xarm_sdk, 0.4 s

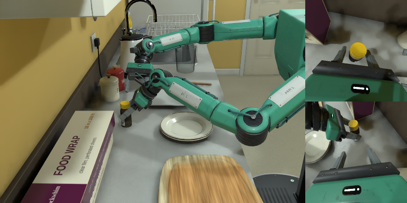R 789 117 104, 17 72 -67, 98 -22 1, 68. L 824 235 59, 72 -3 -70, -4 -100 1, 62. Camera 630 1330 642, 7 -90 -44, -100 -6 -3
right.set_servo_cartesian([789.4, 116.6, 103.9, 179.4, -47.7, 77.8])
right.set_gripper_position(523)
left.set_servo_cartesian([823.7, 235.4, 59.3, 179.1, -45.8, -1.5])
left.set_gripper_position(481)

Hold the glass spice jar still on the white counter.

right.set_servo_cartesian([795.6, 158.8, 81.0, 178.1, -55.0, 73.3])
left.set_servo_cartesian([822.6, 235.3, 83.8, 179.3, -30.4, 2.8])
